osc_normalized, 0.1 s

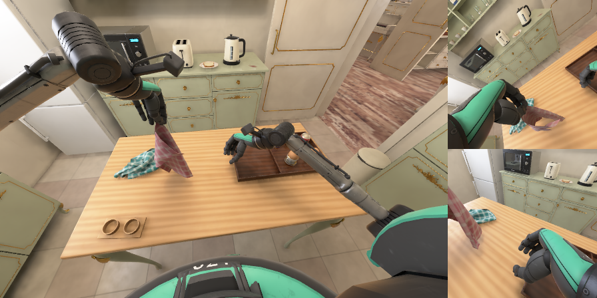R 451 -85 123, -14 49 -86, 98 20 -4, 34, tips 15 23 124, 21 71 126, 4 71 126, -13 72 122, -27 74 110. L 442 113 312, -1 -1 -100, -100 2 1, 0, tips 15 -49 120, 21 -57 125, 4 -57 124, -13 -54 121, -28 -56 109. Base. Head -8 46. Camera 90 -11 565, 67 -10 -74, -14 -99 0

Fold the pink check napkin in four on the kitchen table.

[0.038, -0.004, -0.001, 0.097, 0.016, 0.025, 0.30, 0.000, 0.000, 0.000, 0.000, 0.000, 0.000, 0.000, 0.000, 0.000, 0.000, 0.000, 0.000, 0.000, 0.000, 0.000, 0.028, -0.021, 0.059, 0.000, 0.000, 0.000, 1.00, 0.000, 0.000, 0.000, 0.000, 0.000, 0.000, 0.000, 0.000, 0.000, 0.000, 0.000, 0.000, 0.000, 0.000, 0.000, 0.000, 0.000, 0.000, 0.000, 0.000]
